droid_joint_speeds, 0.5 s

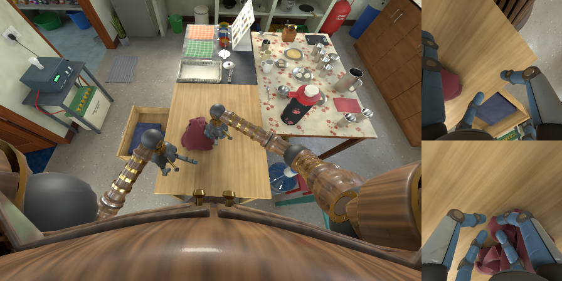R joints 33 36 -91 92 36 -91 -32, 566 -16 161, 0 -1 -100, 0 100 -1, 38, tips 0 -31 177, 28 0 177, 0 27 176, -28 0 177. L joints -62 -32 42 136 22 -109 32, 354 240 256, 0 0 -100, -100 1 0, 60, tips 0 40 179, 144 0 160, 0 -40 179, -145 0 159. Torso joints 539. Base. Camera 97 4 1078, 44 2 -90, 4 -100 0

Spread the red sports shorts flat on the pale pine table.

[-0.04, -0.03, 0.00, -0.11, -0.03, 0.09, -0.02, 0.73, 0.000, 0.000, 0.000, 0.000, 0.000, 0.000, 0.000, 0.009, 0.003, 0.000, 0.000, 0.000, 0.00, 0.00, 0.00, 0.00, 0.00, 0.00, 0.00, 0.69, 0.000, 0.000, 0.000, 0.000, 0.000, 0.000, 0.000, 0.000, 0.000, 0.000, 0.000, 0.000, 0.000, 0.000, 0.000, 0.000]
